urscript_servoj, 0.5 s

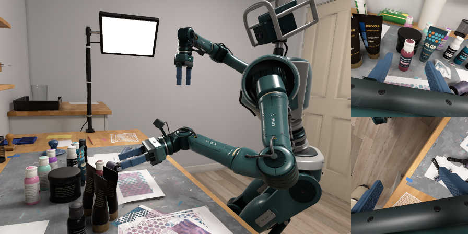R joints 118 4 -90 78 -63 98 -104, 414 50 336, 0 0 -100, 0 100 0, 110. L joints -17 48 -1 122 -24 -68 -102, 438 482 95, 72 63 -29, 66 -75 0, 64. Torso joints 355. Camera 40 1054 344, 37 -92 -16, -92 -38 4
servoj([2.0663, 0.0757, -1.5709, 1.3653, -1.0921, 1.7031, -1.8203]) # right
rq_move(0) # right
servoj([-0.2978, 0.8444, -0.0161, 2.1350, -0.4259, -1.1900, -1.7887]) # left
rq_move(107) # left
set_torso([0.355])

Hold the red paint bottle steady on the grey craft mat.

servoj([2.0654, 0.0741, -1.5713, 1.3627, -1.0924, 1.7033, -1.8215]) # right
servoj([-0.2582, 0.8312, -0.0446, 2.0230, -0.4526, -1.1081, -1.7528]) # left
